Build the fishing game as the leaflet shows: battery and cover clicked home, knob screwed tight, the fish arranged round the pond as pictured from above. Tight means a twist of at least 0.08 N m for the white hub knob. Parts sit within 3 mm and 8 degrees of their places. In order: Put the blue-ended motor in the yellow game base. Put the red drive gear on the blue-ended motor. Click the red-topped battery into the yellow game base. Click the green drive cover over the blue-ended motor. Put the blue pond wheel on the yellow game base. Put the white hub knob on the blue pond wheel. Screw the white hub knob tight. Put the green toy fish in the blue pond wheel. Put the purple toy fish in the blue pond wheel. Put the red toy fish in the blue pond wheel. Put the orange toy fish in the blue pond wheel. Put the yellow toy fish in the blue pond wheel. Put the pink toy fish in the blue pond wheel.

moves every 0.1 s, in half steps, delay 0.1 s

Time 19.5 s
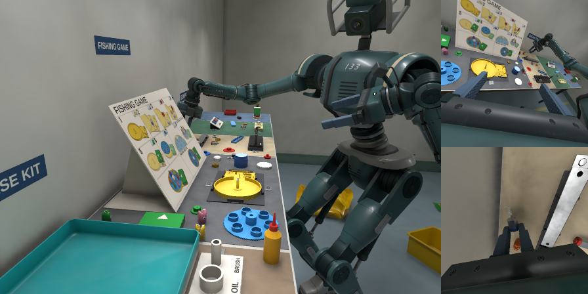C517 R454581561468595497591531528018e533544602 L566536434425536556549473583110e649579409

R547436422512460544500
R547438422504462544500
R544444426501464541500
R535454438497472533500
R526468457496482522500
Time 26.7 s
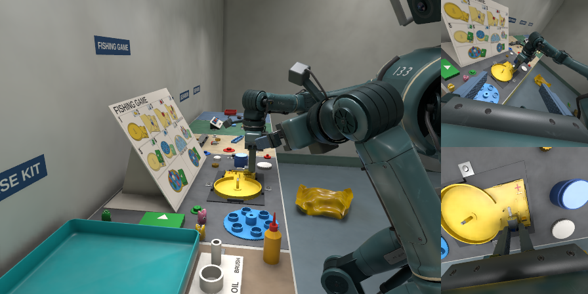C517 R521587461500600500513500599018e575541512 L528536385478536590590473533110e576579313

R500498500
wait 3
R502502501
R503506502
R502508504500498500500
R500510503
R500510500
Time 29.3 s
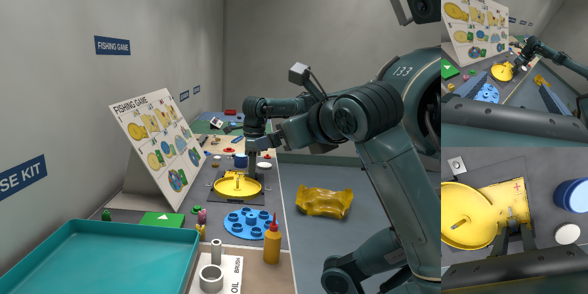C517 R521591462500600500512500599025e576543512 L528537385478536590590473533110e576579313

R522448540504510521500
R543472576506516538500
R560490599509520547500
R564500607512522550500
R566504608515524549500
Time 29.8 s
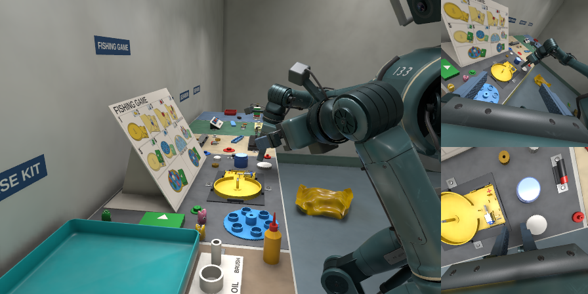C517 R531582478473596507524500597025e591540527 L528536385478536591591473533110e576579313

R566502608518522549500
R565500603519520547500
R559500593518520542500
R547498576516516532500
R533498556512512524500
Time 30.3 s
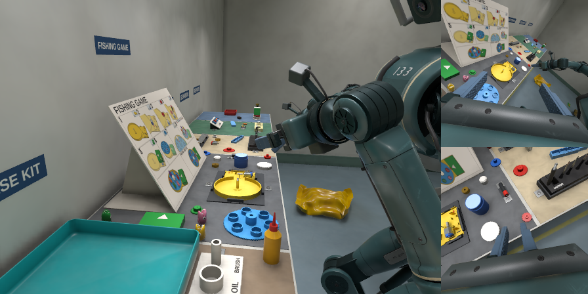C517 R547583503440575528542500591025e629538541 L528536385478536591590473533110e576579313

R517498531507506513500
hold
hold
hold
hold
R485514506500500500497
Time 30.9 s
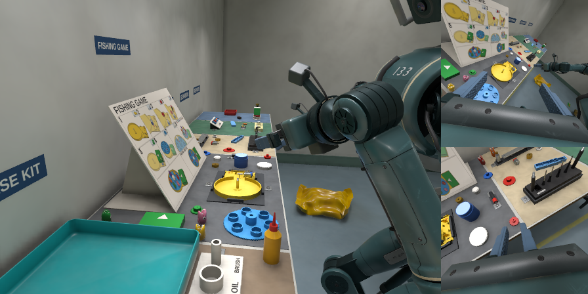C517 R550582509435569533546500589025e640535542 L528537385478536591590473533110e576579313

R470526513
R462532516
R465528516
R471524515498500499500
R476520512
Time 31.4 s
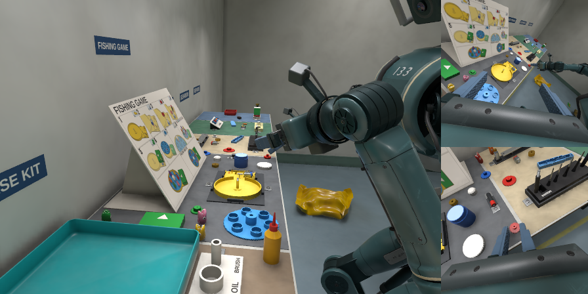C517 R543588512435569533546500589022e636538542 L528537385478536590590473533110e576579313

R485512506
R495504504
hold
hold
R500500500500500500478
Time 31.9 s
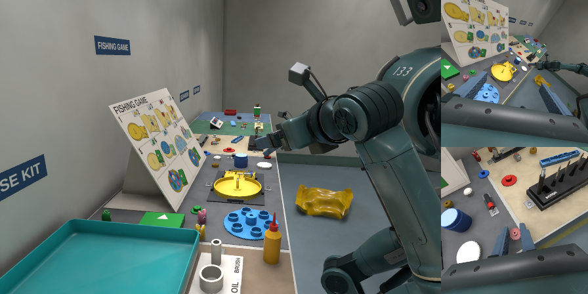C517 R540591514436569533546500589022e634540541 L528536385478536590590473533110e576579313

hold
hold
hold
hold
hold
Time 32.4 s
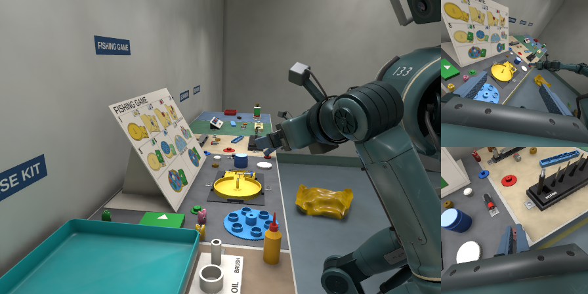C517 R540591514436569533546500589009e634540541 L528537385478536590590473533110e576579313

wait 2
R500470497
R496438492500496500500e498476506
R483418472500486500500e485472506
R467422444500474500500e463480502
R448448413500462500500
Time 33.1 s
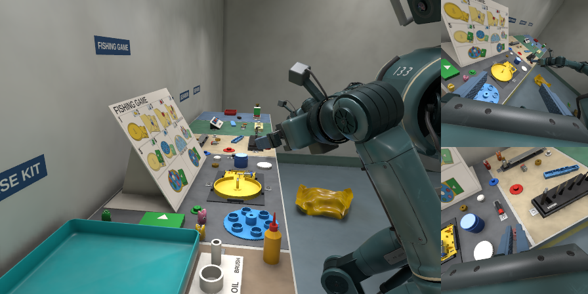C517 R538578510434569529540500592009e633536542 L528537385478536591590473533110e576579313

R438478390500452500500
R431496377500444500500
R429500375499444502500
R432504375499444502500e413514469
R435506377499444502500e416508466
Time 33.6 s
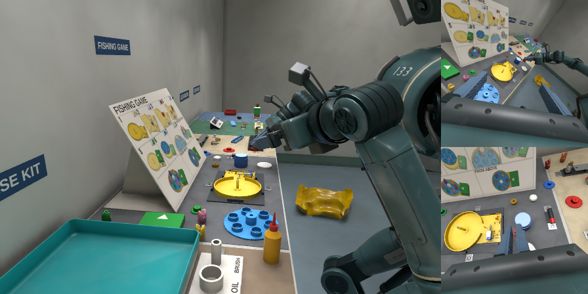C517 R521574481428569497496500600009e614540538 L528536385478536590590473533110e575579313

R441512387500448500500e421508462
R450524404500456500500e434512462
R469540441499472502500e462514474
R487546477
R498534499
